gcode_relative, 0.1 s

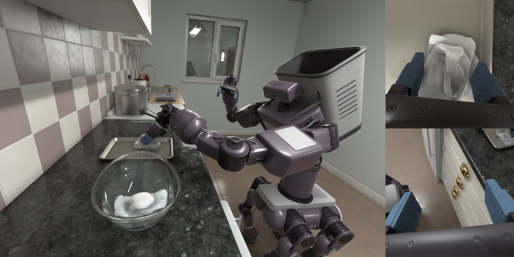R 443 -302 1125, 37 80 -47, 93 -27 27, 94. L 914 -9 959, 63 -9 -77, -13 -99 1, 69. Camera 829 790 1300, -15 -93 -34, -99 14 6

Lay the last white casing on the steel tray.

T2 G91 G1 X-0.9 Y0.3 Z3.9
